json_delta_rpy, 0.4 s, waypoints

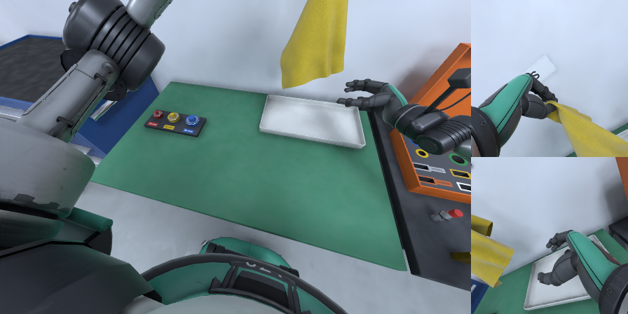R 602 -167 180, 33 90 -29, 94 -35 0, 60, tips 15 9 125, 24 84 125, 6 85 125, -10 40 66, -22 39 60. L 639 -21 464, 56 -6 -82, -82 9 -57, 0, tips 14 -37 125, 25 -47 125, 6 -48 126, -10 -43 56, -22 -42 51. Base. Head 16 49. Camera 135 21 467, 52 18 -83, 27 -96 -4

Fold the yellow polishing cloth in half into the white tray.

{"right": {"position": {"x": -9.1, "y": 13.5, "z": -0.2}, "rotation": {"roll": 1.7, "pitch": -1.2, "yaw": -2.9}, "grip": 0.52, "thumb": {"thumb_x": 0.0, "thumb_y": 5.0, "thumb_z": 0.0}, "index": {"index_x": 0.0, "index_y": -5.0, "index_z": 0.0}, "middle": {"middle_x": 0.0, "middle_y": -5.0, "middle_z": 0.0}, "ring": {"ring_x": -0.1, "ring_y": 0.9, "ring_z": -1.0}, "little": {"little_x": 0.2, "little_y": 0.0, "little_z": 0.1}}, "left": {"position": {"x": 0.5, "y": 0.7, "z": -0.5}, "thumb": {"thumb_x": 5.3, "thumb_y": -32.2, "thumb_z": -14.7}, "index": {"index_x": -6.1, "index_y": 13.5, "index_z": -6.5}, "middle": {"middle_x": -2.0, "middle_y": 15.0, "middle_z": -9.4}, "ring": {"ring_x": -0.1, "ring_y": -0.3, "ring_z": -0.2}, "little": {"little_x": 0.4, "little_y": 0.0, "little_z": 0.0}}, "base": {"forward": 0.1, "left": -0.3, "turn_left": 0.0}, "head": {"pan": -0.1, "tilt": 0.0}}
